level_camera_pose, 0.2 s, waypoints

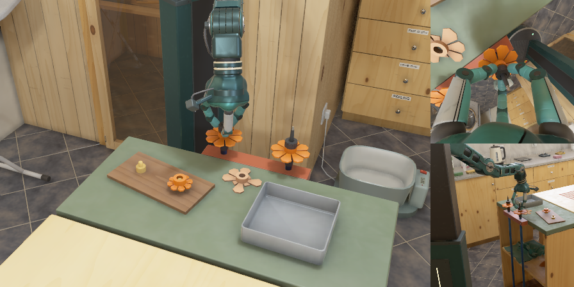R 26 616 967, -3 96 29, -9 -29 95, 23, tips 0 -19 152, 17 10 153, -18 10 152. Base. Camera 1576, 0 57 82, 100 -1 0
R506654492497596529491471595023t500500500i500500500m500500500 B500500500

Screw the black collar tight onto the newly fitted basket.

R506654492496596529487471595025t500498499i501500499m500499499
